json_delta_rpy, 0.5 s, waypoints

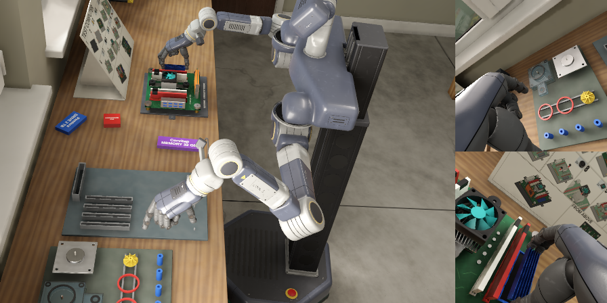R 489 -390 66, 1 0 -100, 99 11 1, 75, tips 15 -1 125, 24 89 125, 7 89 125, -10 42 56, -22 41 52. L 380 573 252, 0 1 -100, -94 -34 -1, 72, tips 15 13 123, 15 -106 123, 6 -43 74, -10 -40 66, -21 -39 59. Base. Camera 297 1473 1293, -3 -75 -66, -99 -6 11

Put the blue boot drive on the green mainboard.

{"right": {"position": {"x": 0.5, "y": 0.1, "z": -5.0}, "rotation": {"roll": 1.9, "pitch": 0.6, "yaw": -0.2}, "grip": 0.63, "thumb": {"thumb_x": 0.4, "thumb_y": 16.1, "thumb_z": 1.0}, "index": {"index_x": -1.5, "index_y": -9.5, "index_z": 0.0}, "middle": {"middle_x": -0.2, "middle_y": -8.9, "middle_z": -0.7}, "ring": {"ring_x": -0.1, "ring_y": 0.2, "ring_z": -0.4}, "little": {"little_x": 0.4, "little_y": 0.0, "little_z": 0.1}}, "left": {"position": {"x": -0.1, "y": 0.1, "z": 0.0}, "thumb": {"thumb_x": 0.4, "thumb_y": -0.2, "thumb_z": 0.2}, "index": {"index_x": 0.0, "index_y": -0.5, "index_z": 0.2}, "middle": {"middle_x": 0.0, "middle_y": 0.0, "middle_z": 0.1}, "ring": {"ring_x": 0.0, "ring_y": 0.0, "ring_z": 0.1}, "little": {"little_x": 0.5, "little_y": -0.1, "little_z": -0.8}}}
